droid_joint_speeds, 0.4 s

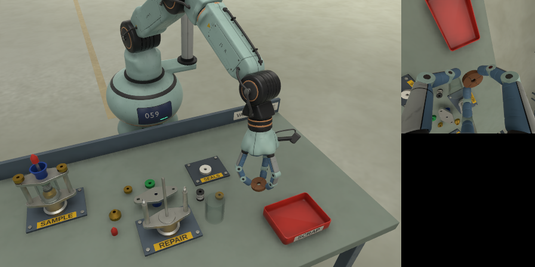R joints -13 46 71 -10 43 70, 672 125 975, 28 -4 -96, 59 -78 20, 40, tips 0 -25 144, 27 13 146, -27 13 146. Torso joints 315. Base. Camera 1126 -243 1566, -73 31 -61, 40 92 0

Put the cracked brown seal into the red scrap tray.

[-0.19, 0.48, -0.67, 0.18, 0.16, 0.19, 0.82, 0.000, 0.000, 0.000, 0.000, 0.000, 0.000, 0.000, 0.000, 0.000, 0.000, 0.000, 0.000, 0.000]
